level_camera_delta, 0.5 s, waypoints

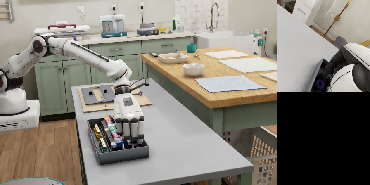R -36 565 1275, 3 100 1, 25 0 -97, 23, tips 22 35 176, 21 98 178, 9 62 105, -14 57 100, -30 56 85. Base. Camera 605, -1 27 96, 100 5 0

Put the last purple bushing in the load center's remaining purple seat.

R502428566500500499499t500500500i500499500m500500500r500498495l500500500 B500500500
